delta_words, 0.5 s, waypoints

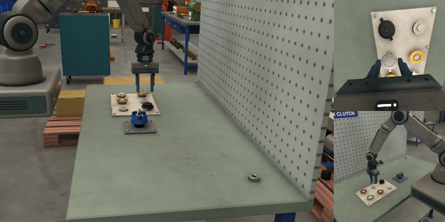R -84 424 1513, 1 100 0, -98 1 -18, 49. Base. Camera 498, 1 33 95, 100 -2 0

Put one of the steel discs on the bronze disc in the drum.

R left 2 up 27 near 83 cw 1 close 10 B500500500
